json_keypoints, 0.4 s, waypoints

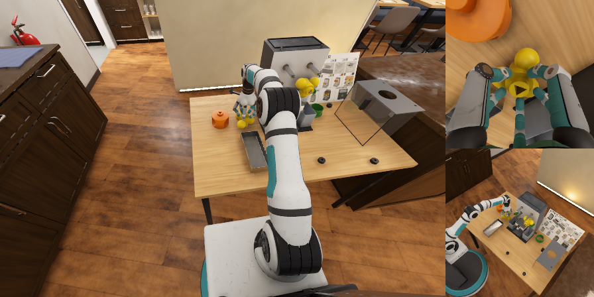R 754 -68 82, 0 -1 -100, -7 -100 1, 54, tips 0 -35 146, 33 -11 146, 20 28 147, -20 29 146, -34 -11 146. Base. Head -9 52. Camera 18 175 723, 61 -9 -78, -15 -99 0
{"arm": {"points": [754.2, -67.1, 202.1, 756.9, -30.8, 81.9, 752.0, -104.8, 82.3], "thumb": [0.0, -35.1, 146.3], "index": [33.0, -11.0, 146.3], "middle": [20.5, 28.5, 146.6], "ring": [-20.4, 28.6, 146.5], "little": [-33.8, -10.8, 146.4]}, "base": [0.0, 0.0, 0.000], "head": [-0.150, 0.900]}

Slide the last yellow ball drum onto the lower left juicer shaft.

{"arm": {"points": [755.0, -68.5, 203.2, 756.3, -41.5, 83.3, 752.8, -94.5, 83.1], "thumb": [0.0, -23.9, 146.3], "index": [22.0, -7.3, 146.3], "middle": [13.6, 18.1, 146.7], "ring": [-13.6, 18.5, 146.5], "little": [-22.7, -7.7, 146.4]}}
